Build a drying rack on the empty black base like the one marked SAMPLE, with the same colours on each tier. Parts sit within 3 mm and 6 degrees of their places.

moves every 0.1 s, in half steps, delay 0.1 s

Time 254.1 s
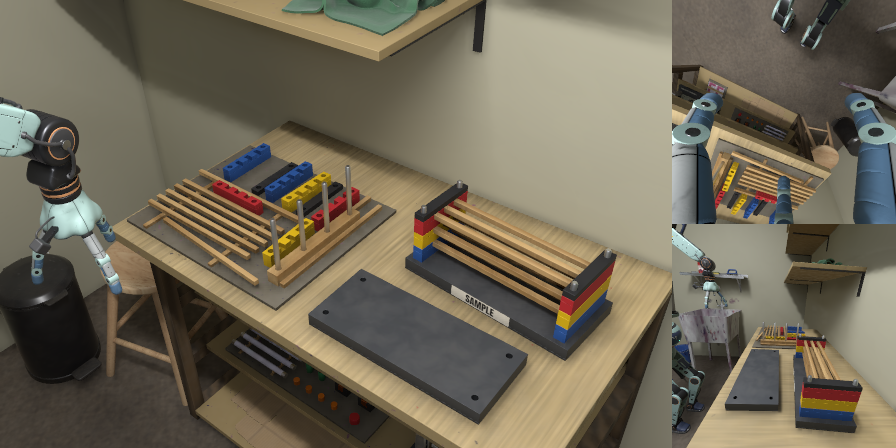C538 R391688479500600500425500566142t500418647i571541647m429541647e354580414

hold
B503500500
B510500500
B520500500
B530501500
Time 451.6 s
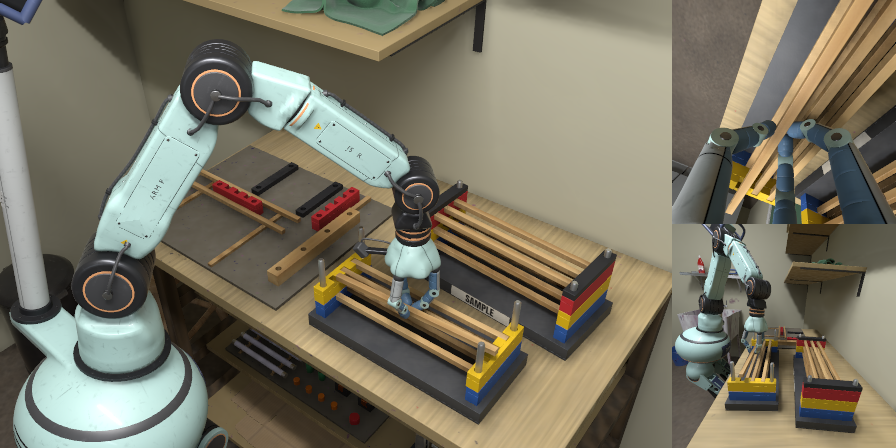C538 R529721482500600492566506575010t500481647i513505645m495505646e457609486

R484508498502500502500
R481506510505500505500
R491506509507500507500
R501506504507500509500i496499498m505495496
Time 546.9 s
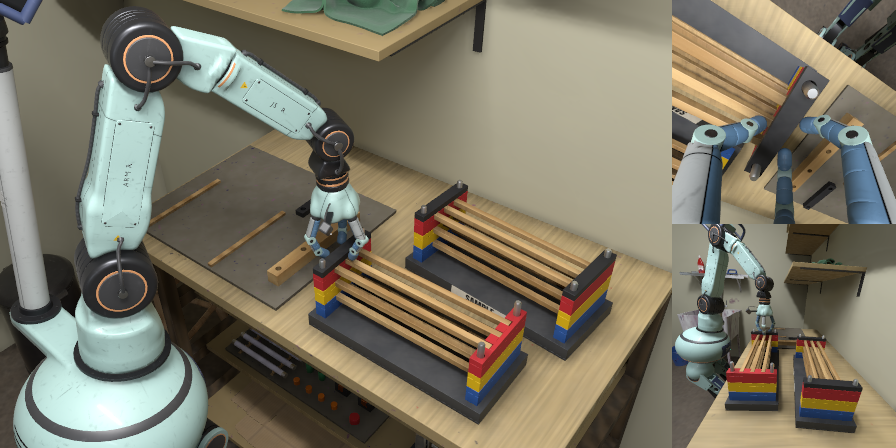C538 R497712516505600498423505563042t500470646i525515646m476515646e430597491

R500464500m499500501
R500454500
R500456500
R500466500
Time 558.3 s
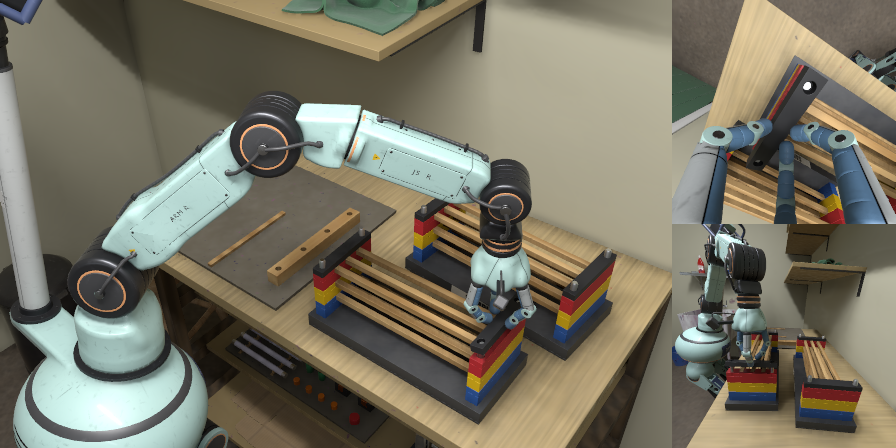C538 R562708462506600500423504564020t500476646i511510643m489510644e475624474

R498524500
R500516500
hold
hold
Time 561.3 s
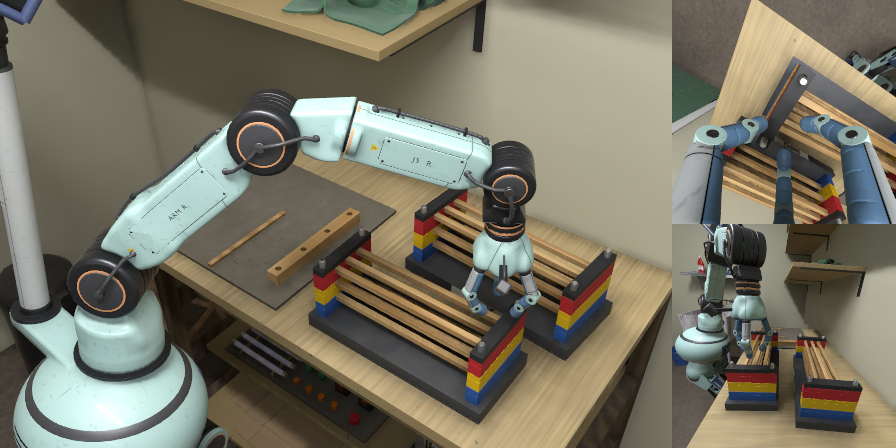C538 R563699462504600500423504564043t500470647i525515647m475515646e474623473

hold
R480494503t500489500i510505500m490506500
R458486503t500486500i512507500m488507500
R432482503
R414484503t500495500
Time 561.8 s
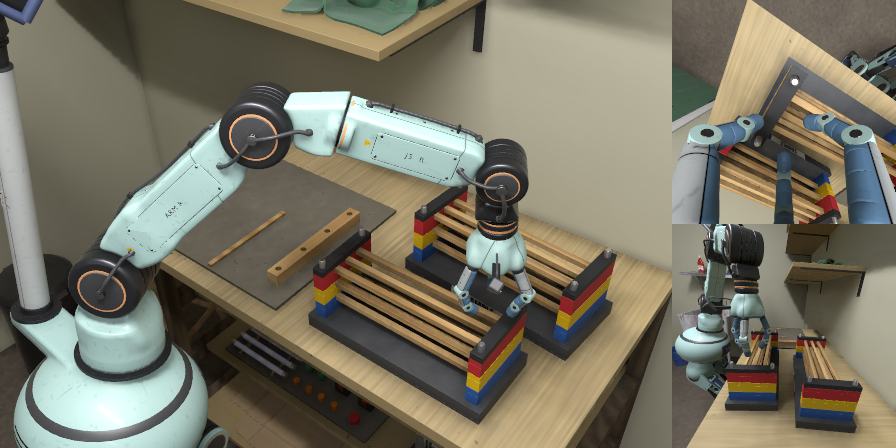C538 R555697462505600500423504564066t500458647i535520647m465520647e467616475

R404482506500498500500
R402480506
R402478506
R404478506
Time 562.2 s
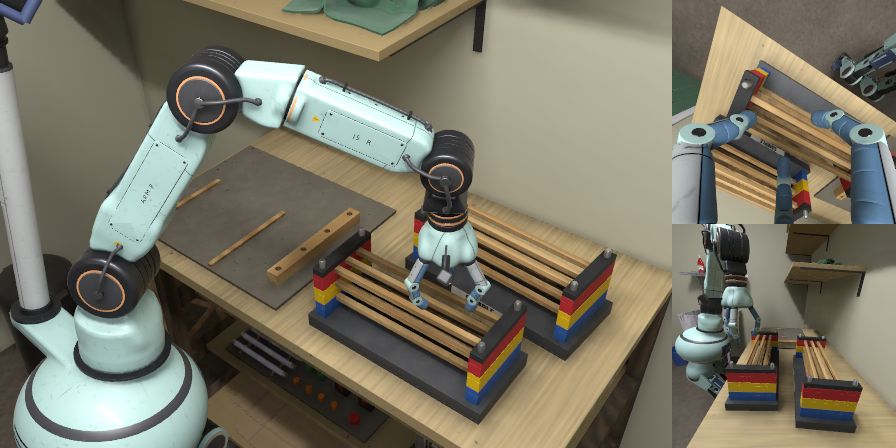C538 R536693463506600500423504563070t500457647i537522647m463521646e448603478

R408480506
R416482505500502502500
R434486504
R454490504
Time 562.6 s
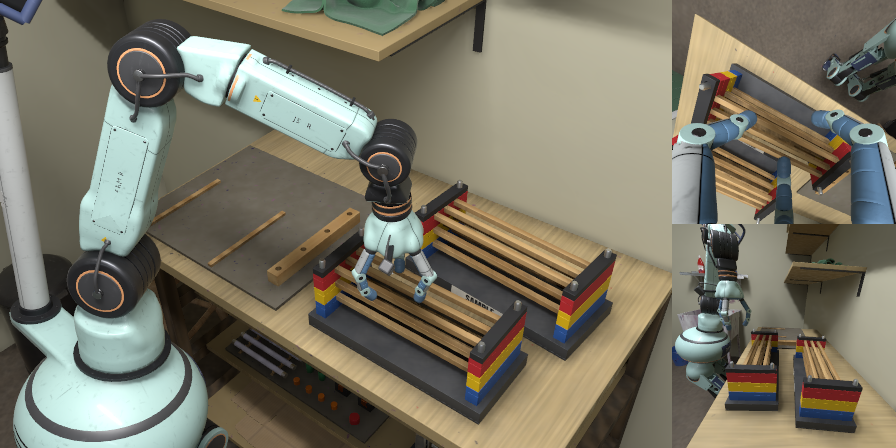C538 R517689464506600500423504564070t500457647i537522647m463522646e432597481

R478494503
hold
hold
hold
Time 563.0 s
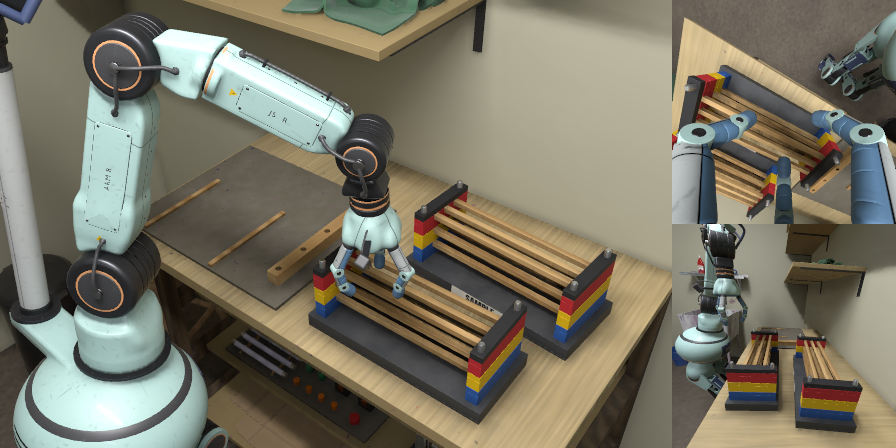C538 R513688465505600500423504564070t500457647i537522647m463522646e430596482

hold
hold
hold
hold
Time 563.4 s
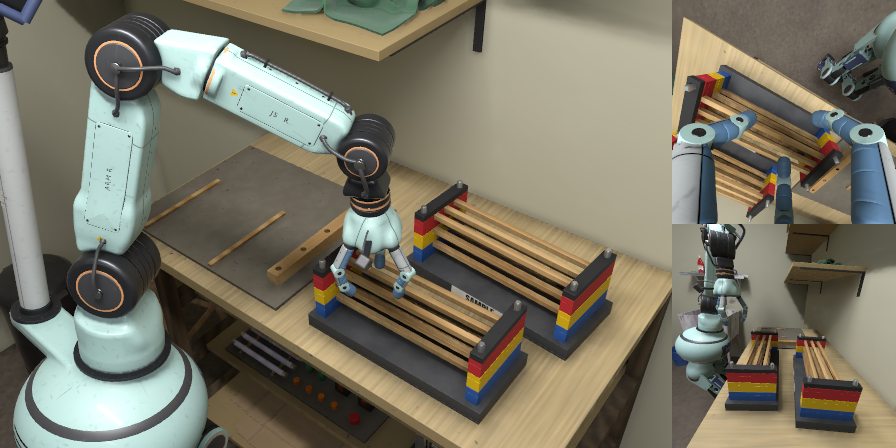C538 R513688465505600500423504564070t500457647i537522647m463522646e430596482

hold
hold
hold
hold
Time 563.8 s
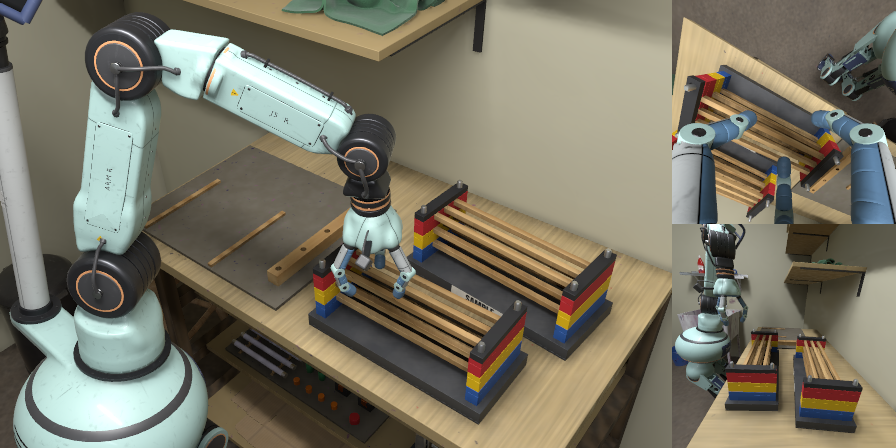C538 R513688465505600500423504564070t500457647i537522647m463522646e430596482

done
